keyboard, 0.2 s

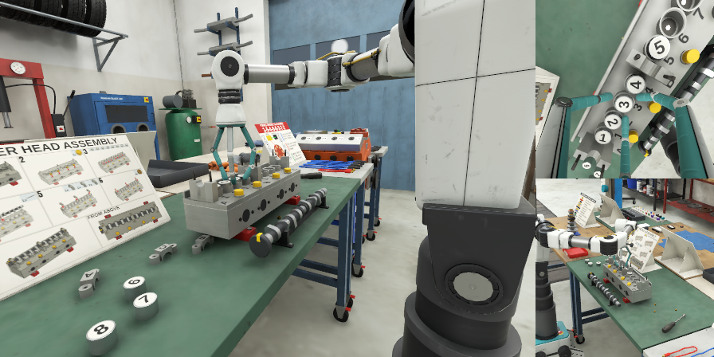R -100 165 721, 0 100 0, 87 0 -49, 50, tips 0 -33 199, 26 16 199, -26 16 199. Base. Camera 1083, -1 23 97, 100 4 0

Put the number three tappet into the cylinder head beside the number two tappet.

> a1 r23 s2 z5 middle -1 0 0
